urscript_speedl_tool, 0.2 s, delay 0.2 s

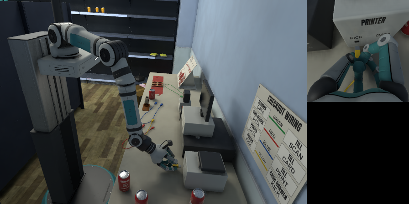R 150 724 695, 80 59 -10, -56 69 -45, 22, tips 0 20 116, 19 -10 106, 9 10 148, 14 -18 85, -12 -6 148. Base. Camera 760, 2 46 89, 100 -5 0

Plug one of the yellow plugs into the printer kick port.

speedl(in_tool([0.009, -0.013, 0.015, 0.02, 0.04, -0.08]), a=5)
rq_move(244)
set_thumb([0.000, 0.000, 0.000])
set_index([0.000, 0.000, 0.000])
set_middle([0.000, 0.000, 0.000])
set_ring([0.000, 0.000, 0.000])
set_little([0.000, 0.000, 0.000])
set_base([0.000, 0.000, 0.00])
